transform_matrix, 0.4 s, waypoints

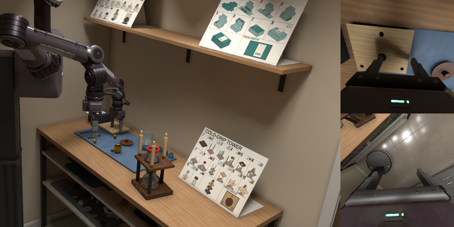R 269 -395 416, 0 0 -100, 0 -100 0, 110. L 461 531 51, 1 0 -100, 50 -87 0, 79. Base. Camera 191 -1807 997, 24 91 -33, 97 -22 10
right matrix: 1.000 0.000 -0.002 0.269 0.000 -1.000 0.001 -0.395 -0.002 -0.001 -1.000 0.416; gripper: 0.110
left matrix: 0.866 0.501 0.007 0.461 0.501 -0.866 -0.001 0.531 0.006 0.004 -1.000 0.051; gripper: 0.079
base: 0.000 0.000 0.000

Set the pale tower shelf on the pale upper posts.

left matrix: 0.866 0.501 0.008 0.462 0.501 -0.866 0.000 0.530 0.007 0.004 -1.000 0.035
